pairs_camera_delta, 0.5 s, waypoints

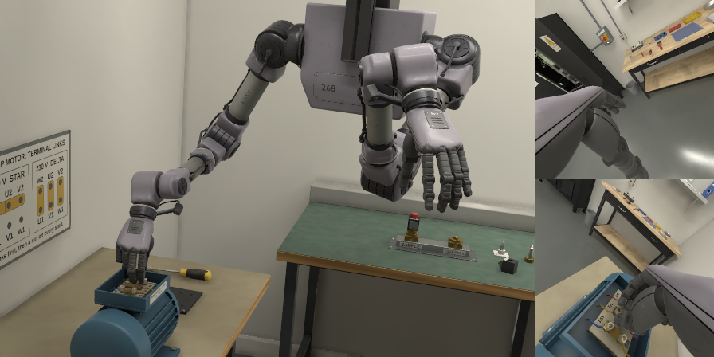R -306 235 1602, -9 96 27, -8 26 -96, 13, tips 15 33 125, 22 60 125, 5 61 126, -11 40 66, -27 37 59. L 249 23 1096, -7 96 26, -24 -27 93, 96, tips 15 12 123, 26 -105 124, 5 -106 125, -16 -106 122, -40 -102 103. Base. Camera 883, 7 -96 -26

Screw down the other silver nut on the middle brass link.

R: position x=-3 y=-1 z=-2 rotation rx=+3.9 ry=-55.4 rz=-15.6 grip=-1 thumb thumb_x=+0 thumb_y=+0 thumb_z=+0 index index_x=+0 index_y=+0 index_z=+0 middle middle_x=+0 middle_y=-1 middle_z=+0 ring ring_x=+0 ring_y=+0 ring_z=+0 little little_x=+0 little_y=+0 little_z=+0 | L: position x=+0 y=+0 z=+0 | base forward=+0 left=+0 turn_left=+0.0
